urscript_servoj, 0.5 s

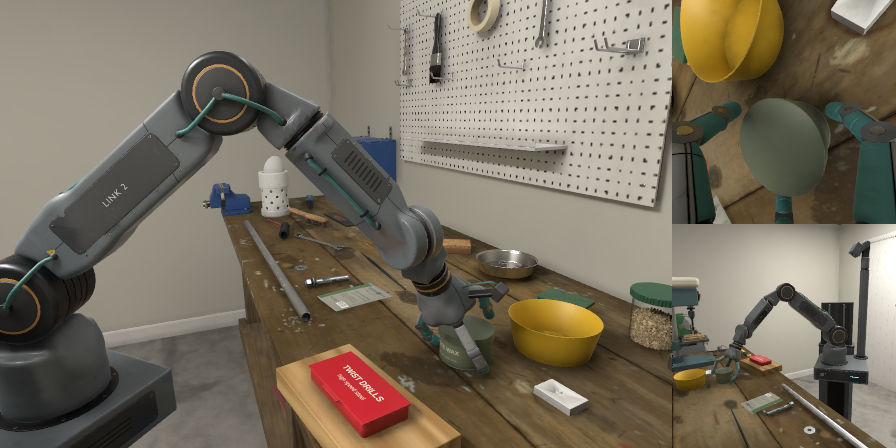R joints 61 44 94 46 24 97, 440 -540 35, 47 -28 -83, -72 43 -55, 104, tips 0 -61 146, 51 30 147, -51 30 147. Torso joints 528. Camera -264 -652 421, 86 44 -25, 45 -89 -4
servoj([1.0625, 0.7626, 1.6366, 0.8112, 0.4122, 1.7005])
rq_move(68)
set_thumb([0.000, -0.061, 0.146])
set_index([0.051, 0.030, 0.147])
set_middle([-0.051, 0.030, 0.147])
set_torso([0.528])

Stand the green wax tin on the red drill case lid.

servoj([1.0628, 0.7627, 1.6361, 0.8109, 0.4137, 1.7005])
rq_move(87)
set_thumb([0.000, -0.059, 0.146])
set_index([0.045, 0.026, 0.147])
set_middle([-0.048, 0.028, 0.147])
